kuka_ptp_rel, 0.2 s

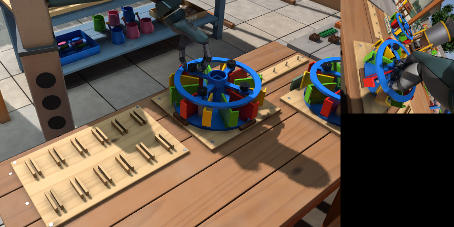R joints 53 39 135 -33 -20, 323 -346 106, -13 -18 -98, 80 -60 0, 32, tips 16 23 124, 21 70 125, 4 70 125. Torso joints 724. Base. Camera -53 -1188 680, 26 72 -64, 94 -34 0

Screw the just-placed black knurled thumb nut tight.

GRIP(24.9)
SET_thumb({thumb_x 0.1, thumb_y 2.2, thumb_z 0.0})
SET_index({index_x 0.0, index_y -3.4, index_z 0.0})
SET_middle({middle_x 0.0, middle_y -3.4, middle_z 0.0})
